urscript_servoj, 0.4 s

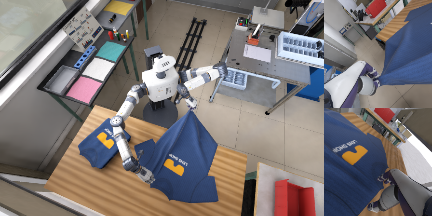R joints 101 46 -93 50 113 -68 -35, 709 -375 66, 0 0 -100, 80 60 0, 73, tips 15 6 126, 21 90 128, 4 98 126, -12 96 122, -28 96 106. L joints 138 32 -102 134 102 -100 131, 371 128 122, 0 0 -100, -79 -61 0, 0, tips 13 -52 119, 19 -60 126, 3 -57 124, -12 -52 122, -28 -54 109. Torso joints 467. Base. Camera 883 -324 1333, -44 17 -88, 38 93 -1
servoj([1.7554, 0.7947, -1.6151, 0.8732, 1.9686, -1.1799, -0.6156]) # right
rq_move(60) # right
set_thumb([0.015, 0.006, 0.126]) # right
set_index([0.021, 0.090, 0.128]) # right
set_middle([0.004, 0.098, 0.126]) # right
set_ring([-0.012, 0.096, 0.122]) # right
set_little([-0.028, 0.096, 0.106]) # right
servoj([2.4001, 0.5650, -1.7735, 2.3323, 1.7815, -1.7415, 2.2836]) # left
rq_move(255) # left
set_thumb([0.013, -0.052, 0.119]) # left
set_index([0.019, -0.060, 0.126]) # left
set_middle([0.003, -0.057, 0.124]) # left
set_ring([-0.012, -0.052, 0.122]) # left
set_little([-0.028, -0.054, 0.109]) # left
set_torso([0.467])
set_base([0.000, 0.000, 0.0000])

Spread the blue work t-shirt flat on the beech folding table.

servoj([1.7078, 0.8160, -1.6048, 0.9068, 1.9614, -1.1306, -0.6104]) # right
rq_move(83) # right
set_thumb([0.015, 0.008, 0.125]) # right
set_index([0.021, 0.087, 0.126]) # right
set_middle([0.004, 0.086, 0.125]) # right
set_ring([-0.012, 0.088, 0.122]) # right
set_little([-0.028, 0.088, 0.110]) # right
set_thumb([0.020, -0.075, 0.104]) # left
set_index([0.020, -0.035, 0.115]) # left
set_middle([0.005, -0.047, 0.120]) # left
set_base([0.000, 0.000, -0.0004])
